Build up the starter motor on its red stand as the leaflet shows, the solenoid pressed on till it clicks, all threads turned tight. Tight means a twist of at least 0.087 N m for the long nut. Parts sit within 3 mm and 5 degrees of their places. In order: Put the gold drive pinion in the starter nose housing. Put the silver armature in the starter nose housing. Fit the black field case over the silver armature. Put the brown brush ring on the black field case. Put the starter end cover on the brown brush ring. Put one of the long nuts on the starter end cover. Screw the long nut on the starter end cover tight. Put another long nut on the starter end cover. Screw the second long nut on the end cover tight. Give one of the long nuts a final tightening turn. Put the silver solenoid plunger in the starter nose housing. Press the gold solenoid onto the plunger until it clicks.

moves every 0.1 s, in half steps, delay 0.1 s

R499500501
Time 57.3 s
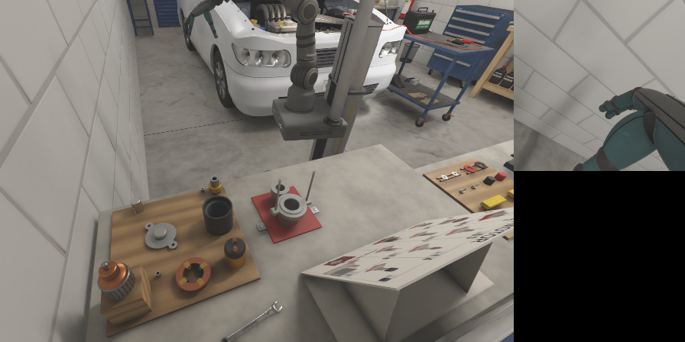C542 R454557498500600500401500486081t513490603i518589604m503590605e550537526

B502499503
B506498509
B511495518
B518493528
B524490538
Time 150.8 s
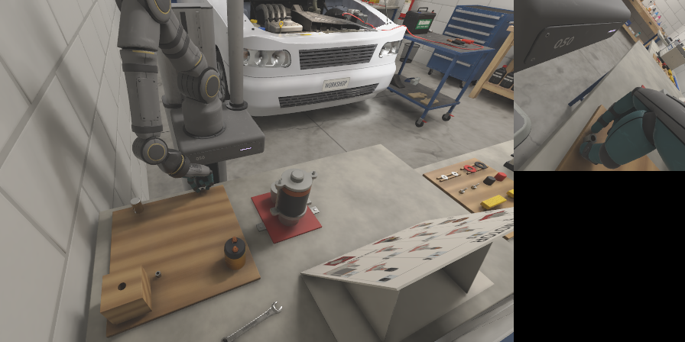C542 R465634378500600500591500541005t513526604i513552605m505537562e444519401

Rt499503500i500496500
Rt499504500i500496500
Ri500496500
hold
R500500497t501503499i501496499
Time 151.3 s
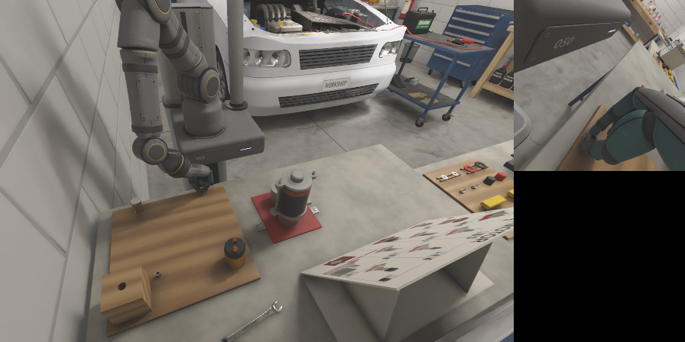C542 R465634378500600500591500541001t512529605i513549606m505537562e444519401

Rt501507497i501493497m500500498
Rt502510496i502490496m500500497
hold
Rt501510497m500500497
Rm500500497
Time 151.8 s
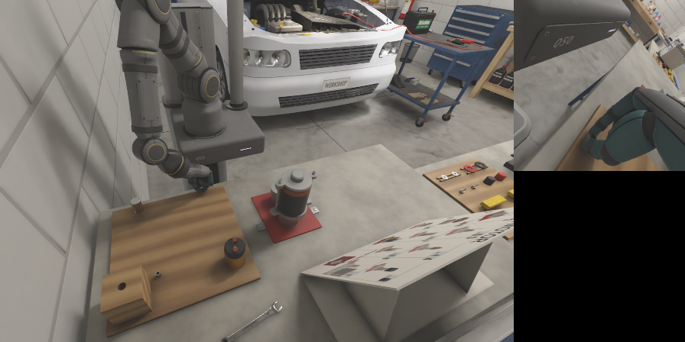C542 R465634377500600500591500541000t513530604i514548605m505537559e444519401

hold
hold
R503476500501492501500m500500497
R507452496500482500500
R519432488500468500500
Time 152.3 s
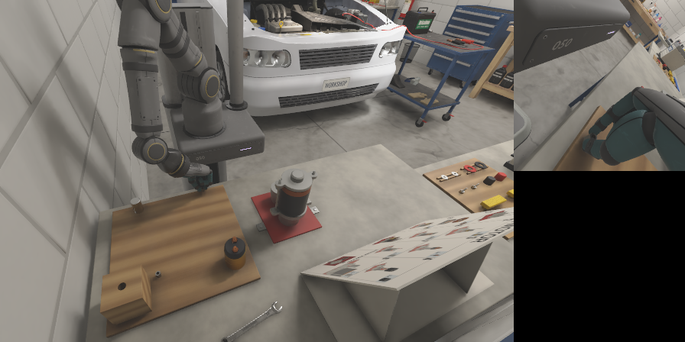C542 R465631377500600500589500545000t513530604i514548605m505537555e446518403

R535426480500458500500m500500498
R554424471500448500500
R570424464500442500500
R585424456500436500500
R593426450500432500500
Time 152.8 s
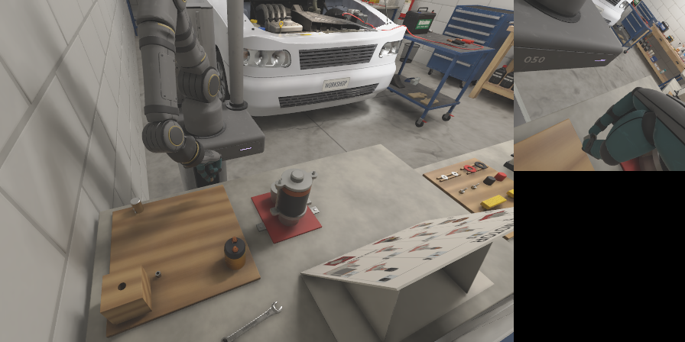C542 R477614371500600500566500576000t513530604i514548605m505537553e454515406

R599426447500430500500
R600426446500430500500
R602426447501430499500
R602428447501430499500
R599430447500430500500
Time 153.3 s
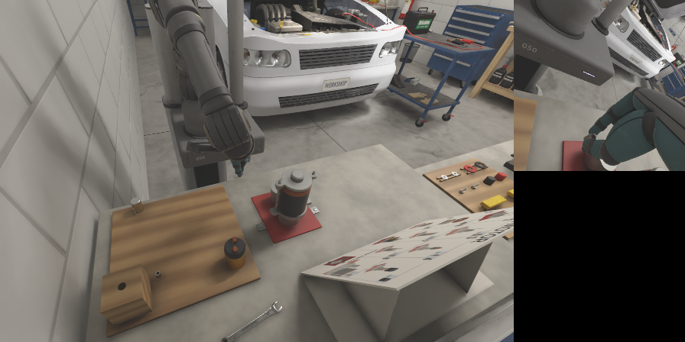C542 R499598360500600500517500599000t513530604i514548605m505537553e461521395

R595434449500434500500
R582450456500444500500
R567472464499456499500
R545504476499468499500
R525526488500476500500
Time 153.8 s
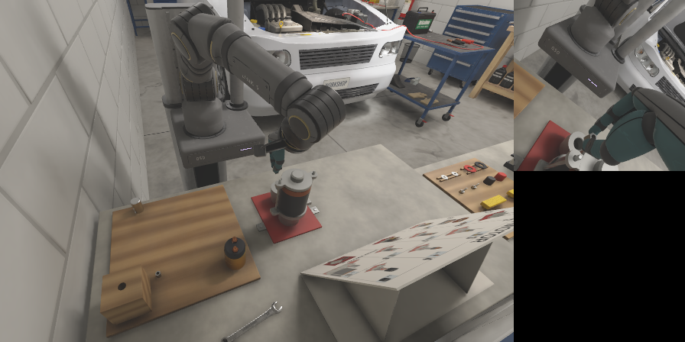C542 R517588351500600500476500597000t513530604i514548605m505537553e475533384

R510526495500486500500
R503514497
hold
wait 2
R499502501
R497506503
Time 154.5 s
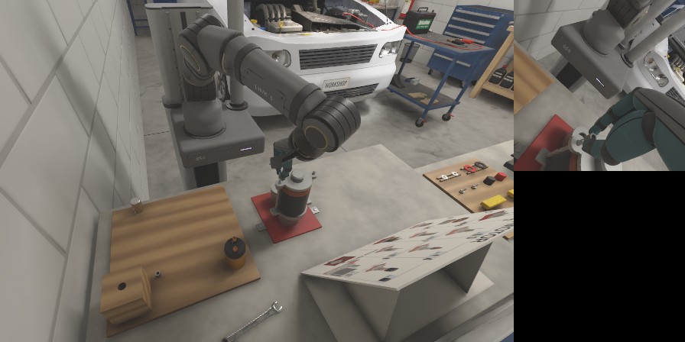C542 R518592350500600500470500596000t513530604i514548605m505537553e477535383

R497510503
R497512500
R499512499
R499514499
R500512500t502510497m500501499
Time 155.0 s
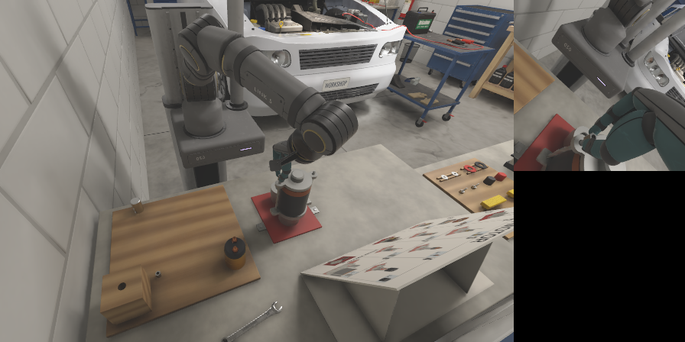C542 R518594350500600500470500596000t513530604i514548605m505537553e476535383

R499512501500504500500
R499508501500524500500
R499504501501552499500
R500502500500586500500
R500502500500612500500
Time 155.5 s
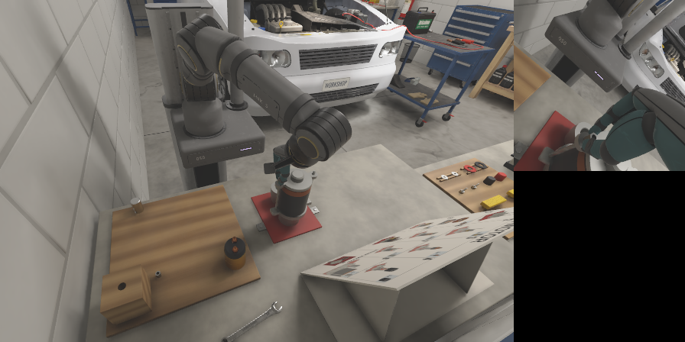C542 R518596350500600500496500600000t513530604i514547605m505538552e473534383

R500500500500628500500
R500500500501636499500
R500500500501638499500
R501502499501638499500
R501502499500636500500
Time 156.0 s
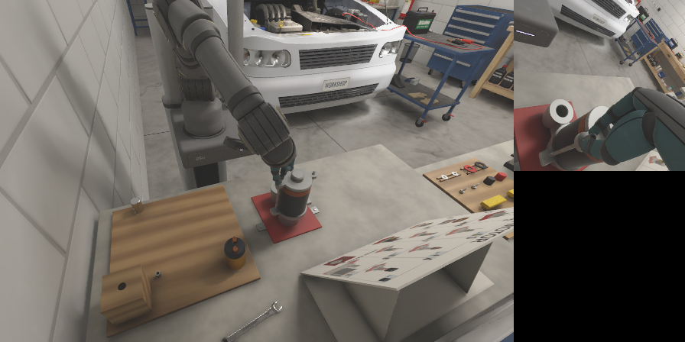C542 R518596350500600500576500565000t513530604i514547605m505538552e462520396

R501500499500634500500
R500502500500634500500
R499502499500632500500
R499502499500620500500
R499502499500604500500
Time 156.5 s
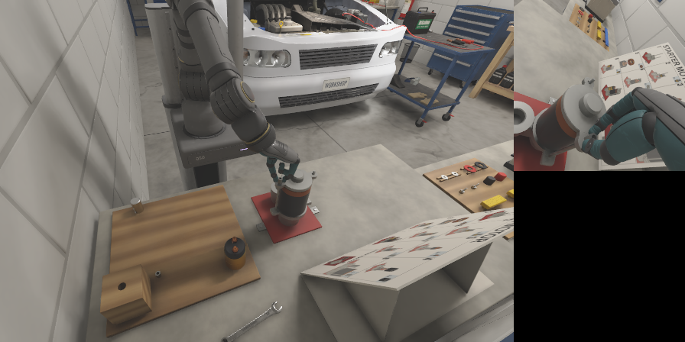C542 R518596350499600500595501470000t513530604i514547605m505538552e463510418

R499502499500592500500
R499502499500578500500
R501500499499568499500
R501502499500560500500
R501502499500558500500
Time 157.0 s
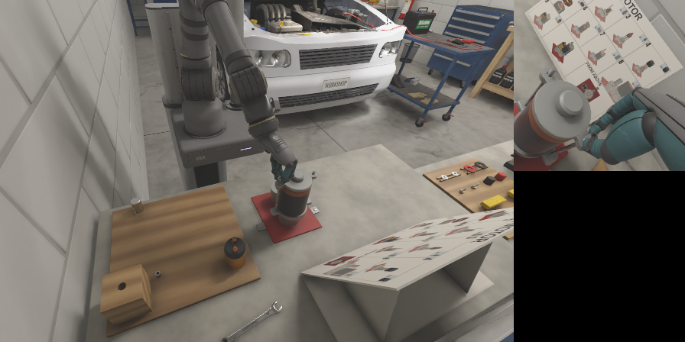C542 R518596350500600501558501419000t513531604i514548605m505538552e465509427

R500502497499562501500
R500502497499572501500
R500500497499582501500
R498500496499594501500
R498500496499610501500t503509497
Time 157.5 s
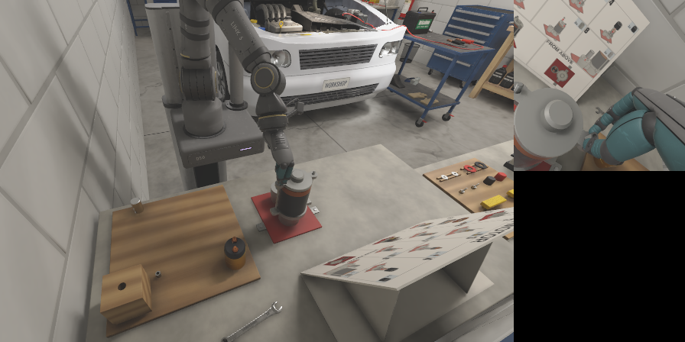C542 R518596350501600501502501400000t513531604i514548605m505538552e466510423

R498500496499624501500
R498500496497634503500
R499500499499636504500
R499500499500636503500
R499500499500636503500e555562415
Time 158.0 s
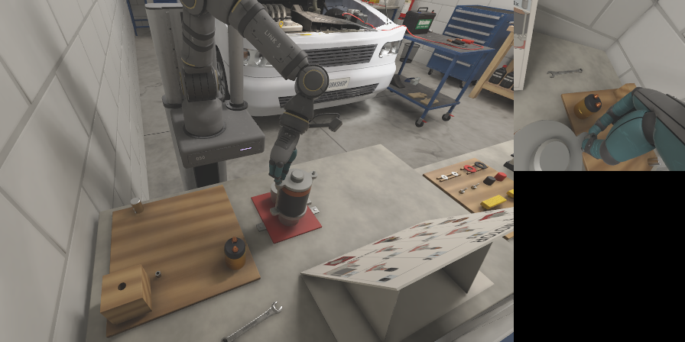C542 R518596350501600500424501435000t513530604i514548605m505538552e476517404

R499500499500636503500
R497502500500628503500
R497502500501608501500e538546465
R497500500501578501500
R499500499501544501500e523518496
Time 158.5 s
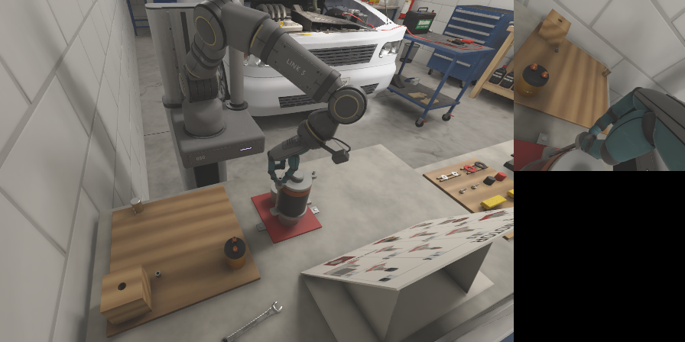C542 R518596350501600500403501523000t513530604i514547605m505538552e485528393

hold
hold
hold
hold
R499498499t501507498i500495498
R500496500500496500500t500501500i500499500
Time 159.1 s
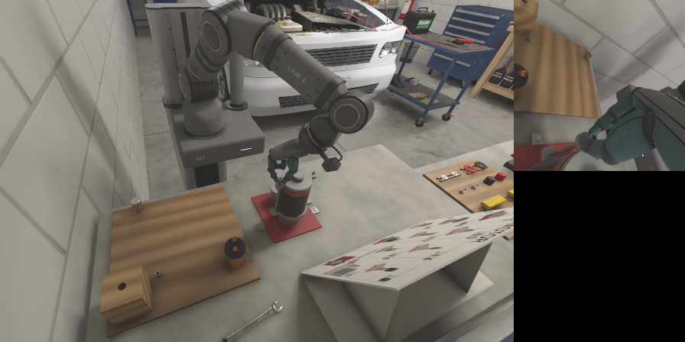C542 R518596350500600500406500535001t513530604i514548605m505538552e487529393

R500496500500476500500t500499500i500501500e506486520
R500498500500450500500t500498500i500501500
R499498501500416500500t500498500i500502500
R499498499500390500500t500498500
R499498499500376500500
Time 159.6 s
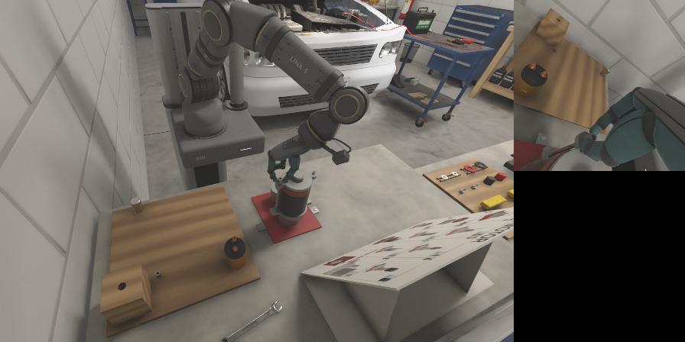C542 R518596350500600500400500492005t513527604i514551605m505538552e485523400

R499498499500370500500
R499498499500370500500
R497498500500370500500i500501500m500500502
R497500500500372500500t500499500i500502500m500499506
R499500499500372500500i499502500m500499504
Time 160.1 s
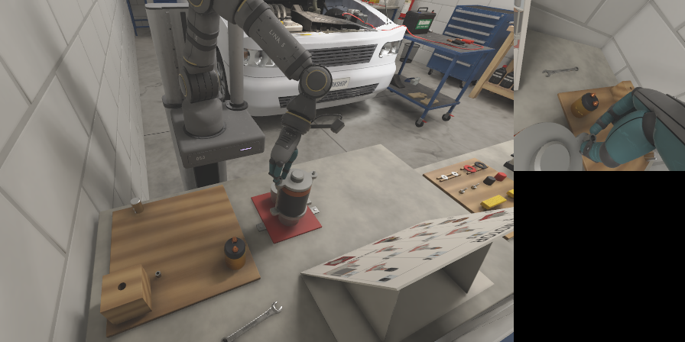C542 R518596350500600500461500408006t513526604i514552605m506537556e473512416

R500500500501378499500m500499506
R500500500501384499500m500501503
R500500500500400497500m500501503
R500498497500418497500m500500502
R501498496499434499500m500500502
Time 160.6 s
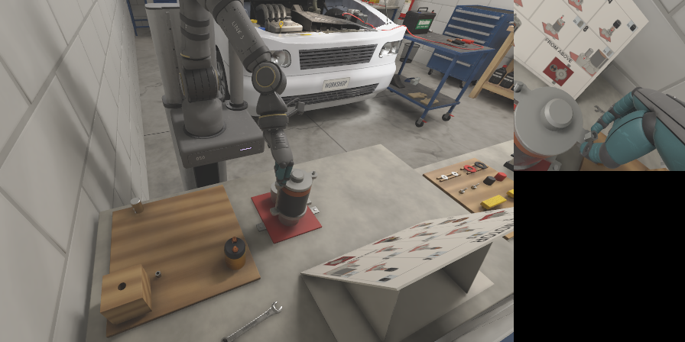C542 R518596351500600501532501405007t513526604i513553605m506537560e465509427

R500498494499440499500
R500500497500440500500m500500501
R500500497500438500500
R501498499500434500500
R501498499499430499500
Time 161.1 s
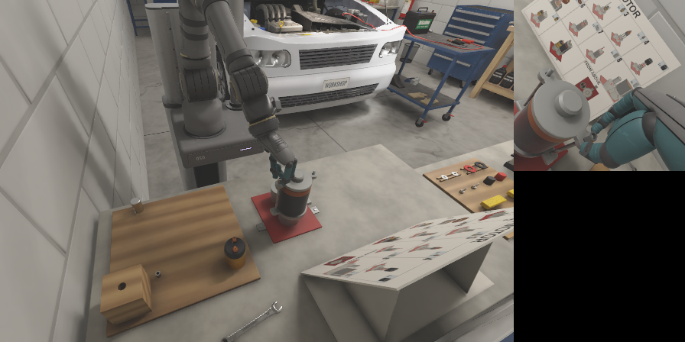C542 R518596350499600501574501433007t513526604i513553605m506537562e464509425

R501498499500422497500
R501498499500402497500
R501498499500384497500
R501498499499372499500e507530405
R500500497499370499500
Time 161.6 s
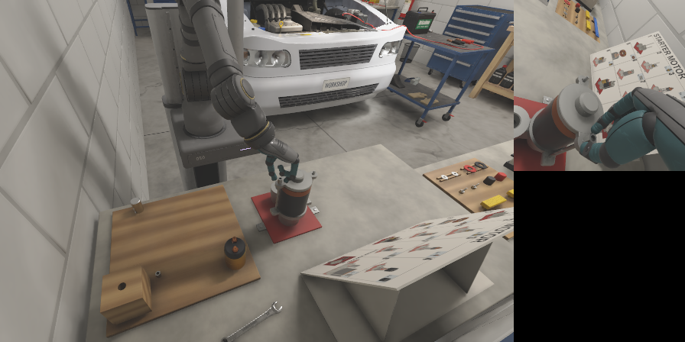C542 R519596350500600500600500508007t513526604i513553605m506537562e466512412

R499500499500370500500
R497500500500370500500
R499500501500370500500
R497500500500370500500
R499500501501372501500
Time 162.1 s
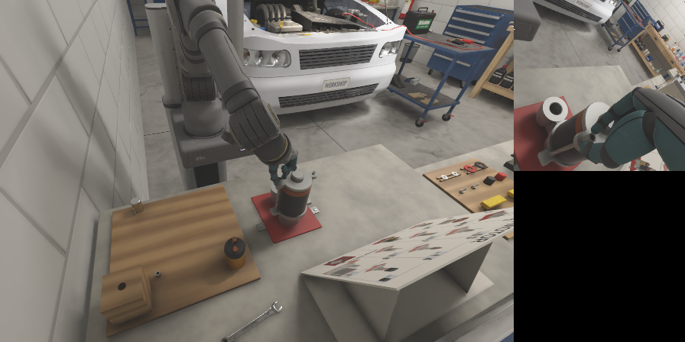C542 R518596350500600499548500588007t513526604i513553605m506537562e471524392

R499500499501380501500
R500500500501398501500
R500498500500424500500
R499498501500456500500
hold
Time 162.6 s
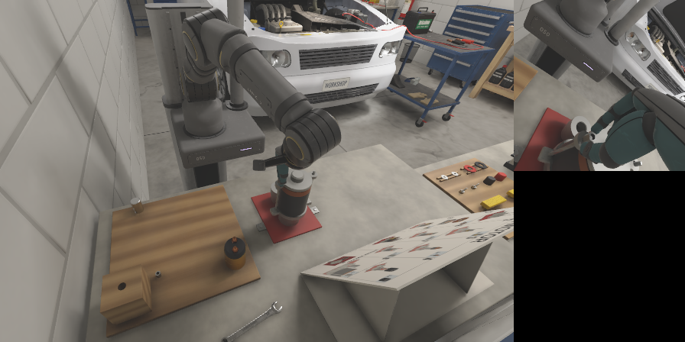C542 R519596350500600500488500599007t513526604i513553605m506537562e479533386

hold
hold
Rt500504500i501496500
Ri501495500
Rt499504500
R500500500500506500500t499504500i500495500
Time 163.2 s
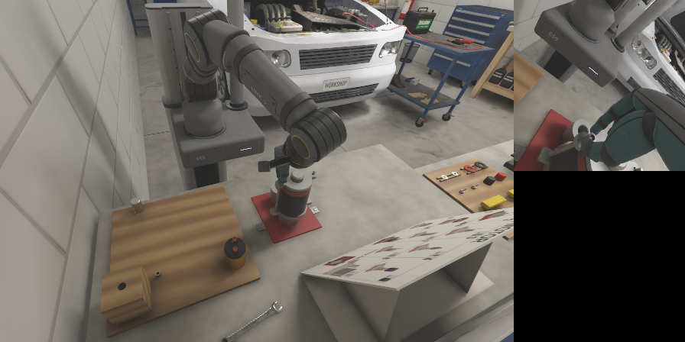C542 R518596350500600500486500599002t513528604i514550605m506537562e479533386

R500500500500526500500t500501499i500498499
R499500499500552500500t501506498i501494498m500500499
R499500499500584500500t501510496i502490496m500500497
R499498499500608500500t502512496i502489496
R499498499500624500500i502489496m500500497
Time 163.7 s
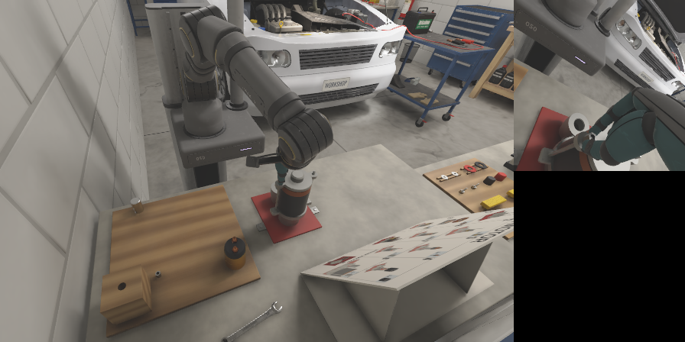C542 R519596350500600500521500598000t513530604i514548605m506537560e473528388

R499498499500630500500m500500497
R499498499500630500500i501489496
R499498499500630500500m500500497
R499498499499630499500
R499498499499630499500
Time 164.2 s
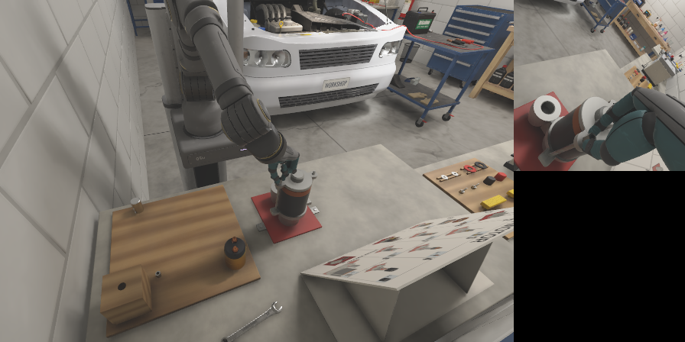C542 R519596350499600500593501536000t513530604i514547605m506537556e466515405

R499500499500628500500m500500498
R497500500500624500500
R497498500500608500500
R497498500500588500500
R499500499500574500500
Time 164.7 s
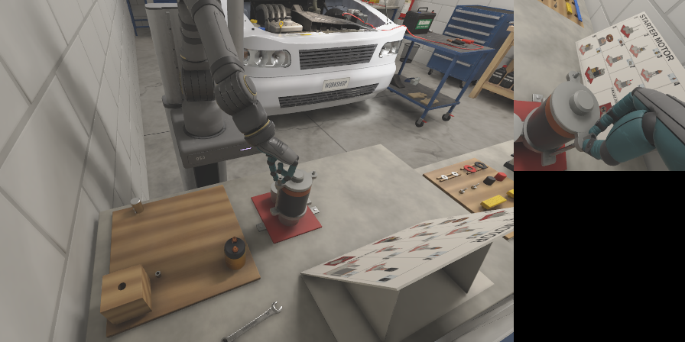C542 R518596350500600501585501447000t513530604i513548605m506537554e464510423

R499500499499568501500
R500500500499562501500
R500500500499558501500
R500500500500556500500
R500500500500558500500
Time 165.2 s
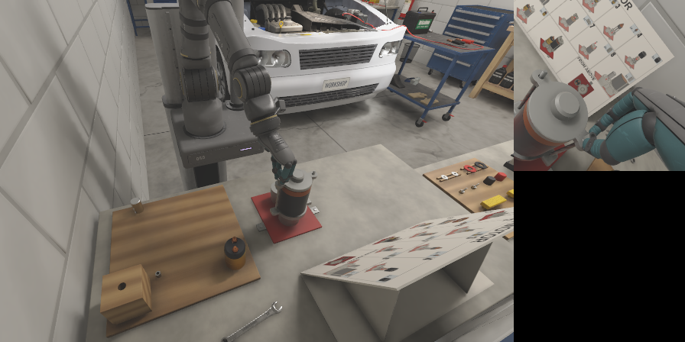C542 R518596350500600501549500413000t513531604i513548605m506537554e465509427

R500500500500570503500
R499500499500586503500
R500498497497604503500
R500498497497616503500
R500498497497626503500
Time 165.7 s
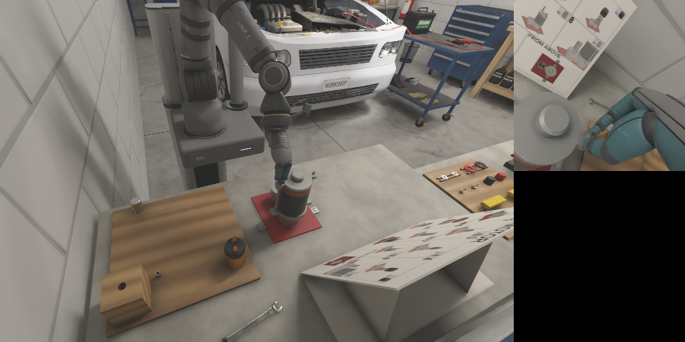C542 R518596351501600501489501401000t513531604i513549606m506537554e469510421

R500498497500630503500
R499498499500630503500
R499498499500630503500
R499500499500630503500
R499500499500630503500
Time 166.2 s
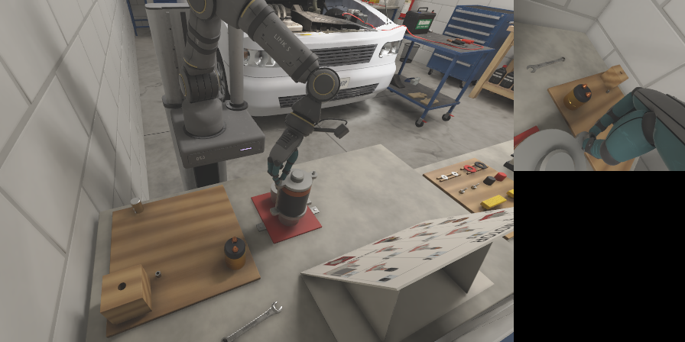C542 R518596350501600500411501454000t513530604i513548605m506537554e481519404

R499500499501622501500
R500498500501604501500
R499498499500576500500
R499498499500542500500
R499498499500518500500
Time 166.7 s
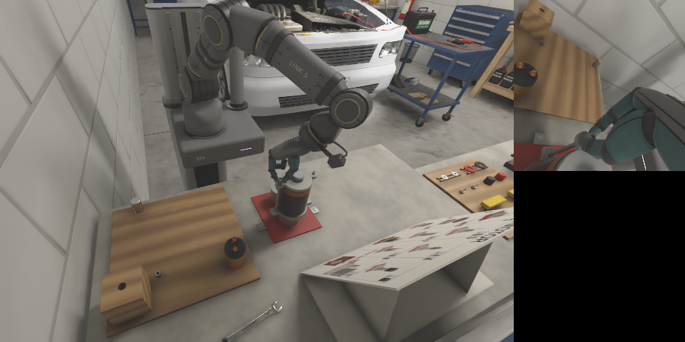C542 R518596350500600500405500532000t513530604i513548605m506537554e488529395

hold
hold
Rt501508497i502490496m500501499
R499498499500494500500t501504499i501496499
R499500499500474500500t500499500i500501500m500499500
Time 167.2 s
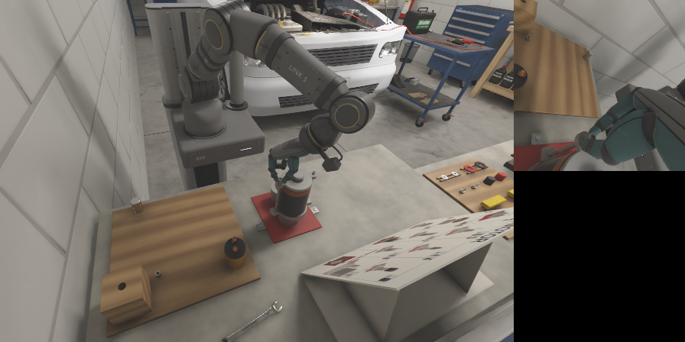C542 R518596350500600500406500535001t513530604i514548605m506538553e488529394

R499500499500448500500t500499500m500499501
R497500500500416500500t500498500i499502500
R499498501500390500500t500498500i499502500
R499498501500374500500t500498500i499502500
R499498499500370500500t500498500i500502500e444442565
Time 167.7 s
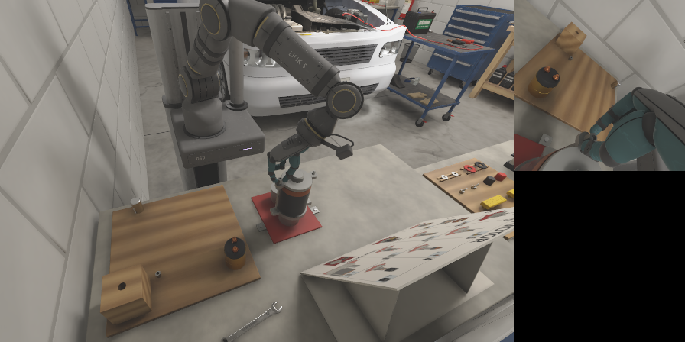C542 R518596350500600500407500463005t513527604i513551606m506537554e483521403

R499498499500370500500t500499500
R499498499500370500500i500502500m500500503
R499498499500370500500m500500504
R499500499501370499500
R499500499501378499500m500498504
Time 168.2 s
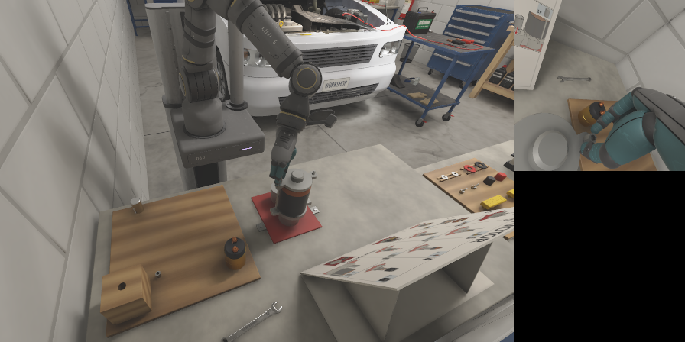C542 R518596350499600501471500404007t513526604i513554606m506537557e470511419

R500500500501386499500m500499503
R500498500500400497500m499499503
R500498497499418499500
R498498496499432499500t500499501
R500500497499440499500m500501501
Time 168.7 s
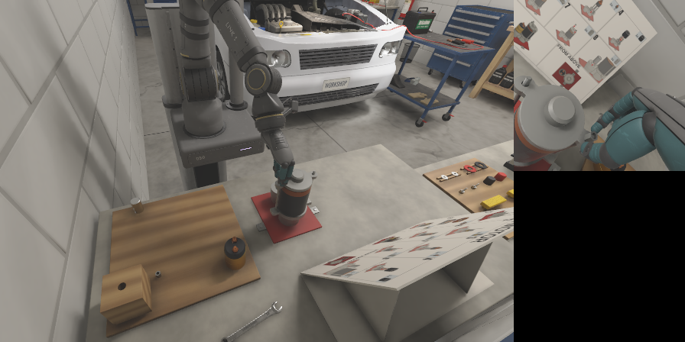C542 R518596351500600501542501409006t513526604i513554606m505535561e465509427

R500500497500440500500
R500500497500436500500m500501501
R501498499500430500500
R503498497500426497500
R504498498500416497500
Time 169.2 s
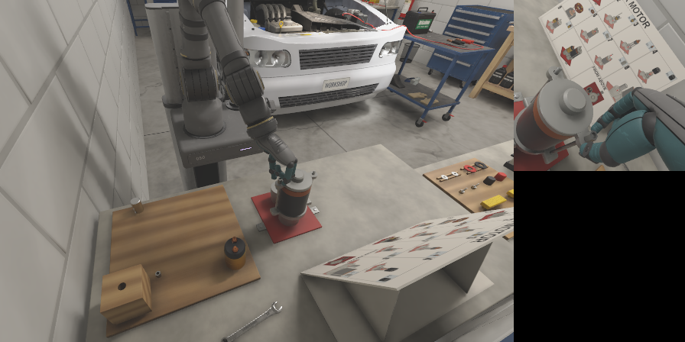C542 R518596350499600501580501439007t513525605i513554606m505536562e464509423

R503498497500398497500
R501498499499382499500
R500498497499372499500
R499500499499368499500
R499500501501368499500
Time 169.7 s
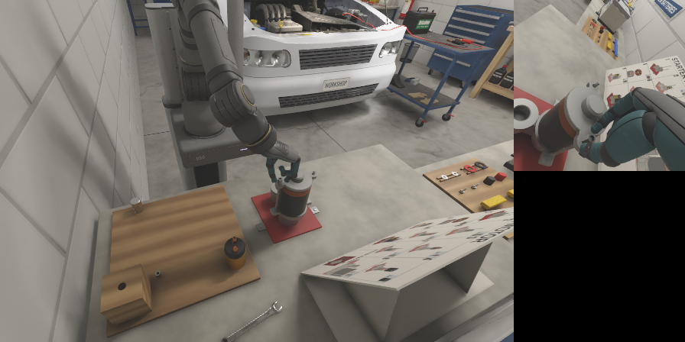C542 R519596350500600499598500522007t513525605i513554606m505536562e466515406

R497500500501368499500
R499500501501370501500
R497500500500370500500
R499500501500370500500
R500500500500378500500
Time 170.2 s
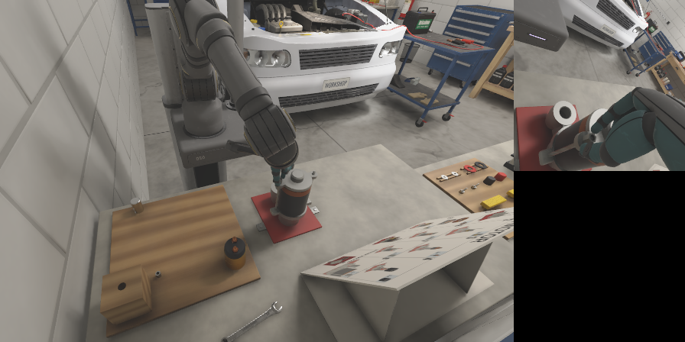C542 R518596350501600500533500594007t513525605i513554606m505536562e473527389

R500500500501398501500
R500498500501428501500
R497498500500460500500
hold
hold
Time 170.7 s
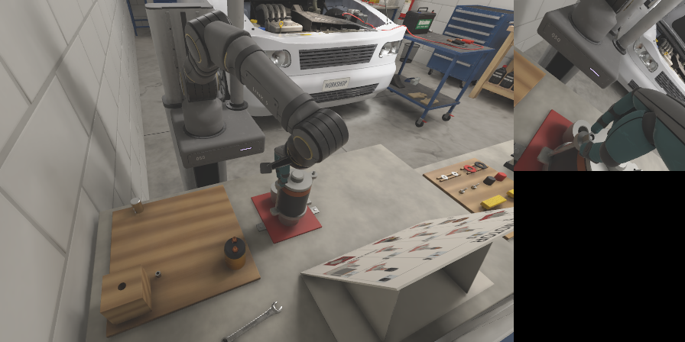C542 R518596350500600500482500598007t513525605i513554606m505536562e479533385

hold
Rt500504500i500496500
Rt500507500i500494500
R500500500500502500500i501494500
R500498500500506500500t500507499i501493499
R500498500500526500500t500504499i500496499
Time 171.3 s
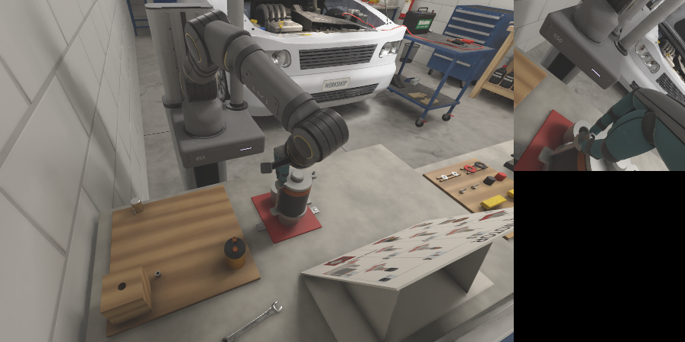C542 R518596350500600500483500598001t513529606i513549606m505536562e479533385

R499500499500552500500t501508497i501493497
R499500499500584500500t501513496i502489496m500500497
R499498499500610500500t501515495i502487495
R500498500500624500500
R500498500500630500500t502514495m500500497
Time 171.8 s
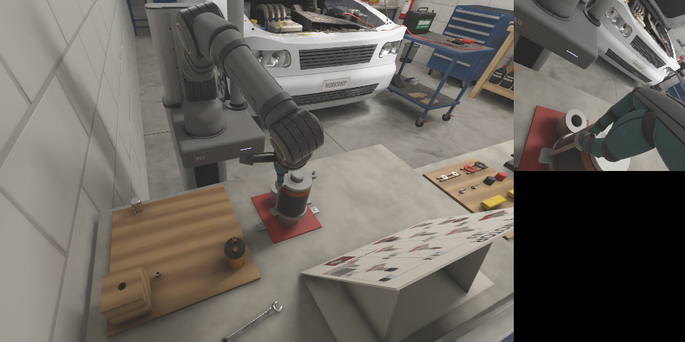C542 R519596350500600500536500593000t512530605i513548605m505537560e472526390

R500498500501630499500
R499498499501632499500
R499498499500632500500m500500497
R499498499500630500500
R499500499500630500500
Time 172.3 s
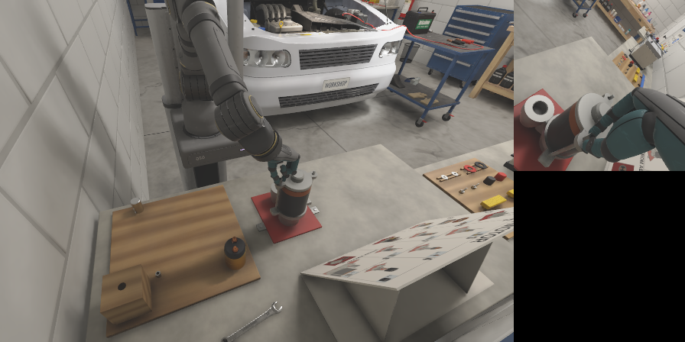C542 R518596350500600500598500520000t512530605i513547605m505537556e465514408

R499500499500626500500m500500498
R499498499500610500500
R500500500500590500500
R499500499499576501500t503514495m500501499
R500500500499570501500
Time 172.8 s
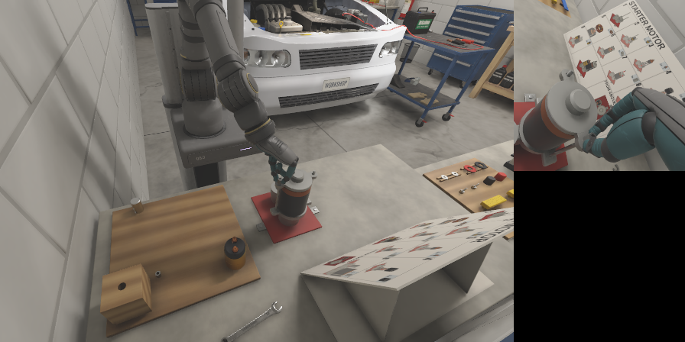C542 R518596350500600501579500439000t512531605i513548606m505537554e464509424

R500498500499564501500
R500498500500560500500
R500500500501558499500
R500500500500560500500
R500500500500572500500
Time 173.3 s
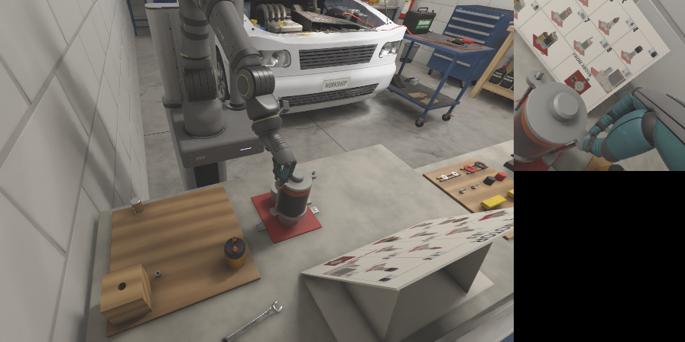C542 R518596350500600501543501410000t512531605i513548606m505538553e465509427

R500498497499588501500
R500498497499604501500
R498498496499618501500
R500498497499626501500
R499498499499632501500
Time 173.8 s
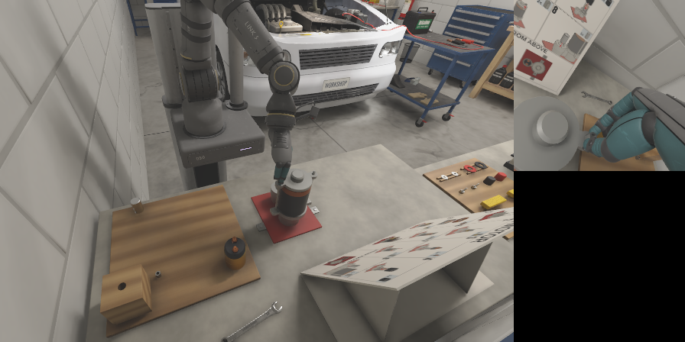C542 R518596350500600501472501404000t512531605i513548606m505538553e471511418

R499500499499634501500
R499500499501634501500
R499500499501632501500
R497500500501632501500
R499498501501626501500
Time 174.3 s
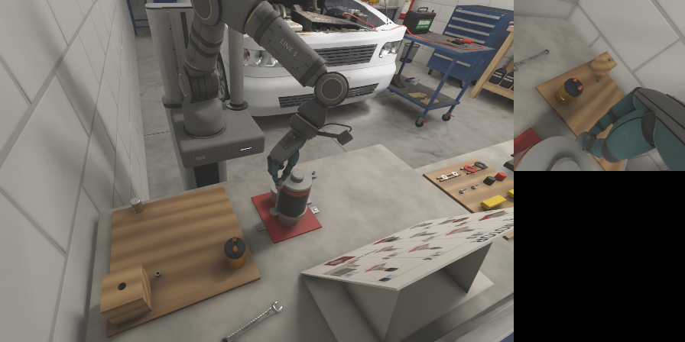C542 R518596350501600499404501471000t512531605i513548606m505538553e484522401

R499498501503608503500t504514495
R500498500504580501500
R500498500503544500500
hold
hold
